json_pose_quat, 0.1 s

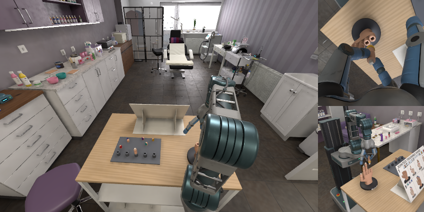R 490 -13 272, 0 0 -100, 97 22 1, 12, tips 0 -15 156, 99 0 156, 0 16 156, -97 0 155. Base. Camera 27 172 752, 80 9 -59, 11 -99 0
{"arm": {"position": [0.490, -0.013, 0.272], "rotation": [0.000, 0.623, 0.782, 0.003], "gripper": 0.012, "thumb": [0.000, -0.015, 0.156], "index": [0.099, 0.000, 0.156], "middle": [0.000, 0.016, 0.156], "ring": [-0.097, 0.000, 0.155]}, "base": [0.000, 0.000, 0.000]}

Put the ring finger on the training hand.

{"arm": {"position": [0.492, -0.029, 0.253], "rotation": [0.002, 0.624, 0.781, 0.000], "gripper": 0.000, "thumb": [0.000, 0.010, 0.139], "index": [0.098, 0.000, 0.156], "middle": [0.000, -0.022, 0.125]}}
